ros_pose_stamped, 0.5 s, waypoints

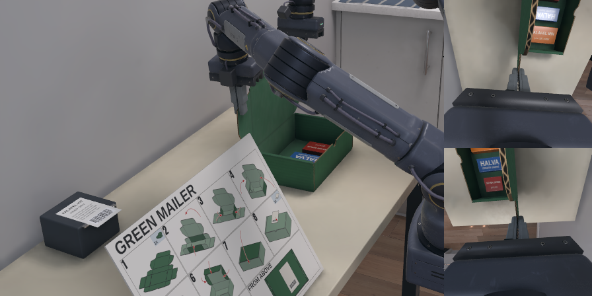R 618 -193 199, -2 12 -99, 99 12 -1, 2. L 582 124 199, 0 -12 -99, -99 -11 1, 2. Base. Camera -305 1340 832, 55 -71 -44, -81 -59 -6
right_pose: {position: {x: 0.6179, y: -0.1932, z: 0.1985}, orientation: {x: -0.663, y: -0.746, z: -0.038, w: 0.049}}
right_gripper: {position: 0.0020}
left_pose: {position: {x: 0.5822, y: 0.1237, z: 0.1994}, orientation: {x: 0.744, y: -0.666, z: 0.039, w: 0.044}}
left_gripper: {position: 0.0021}
base: {forward: 0.0000, left: 0.0000, turn_left: 0.000}

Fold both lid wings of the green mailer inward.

right_pose: {position: {x: 0.6045, y: -0.1935, z: 0.1989}, orientation: {x: -0.744, y: -0.665, z: -0.048, w: 0.040}}
right_gripper: {position: 0.0005}
left_pose: {position: {x: 0.5691, y: 0.1206, z: 0.1997}, orientation: {x: 0.816, y: -0.575, z: 0.050, w: 0.036}}
left_gripper: {position: 0.0000}
base: {forward: 0.0001, left: 0.0000, turn_left: 0.000}
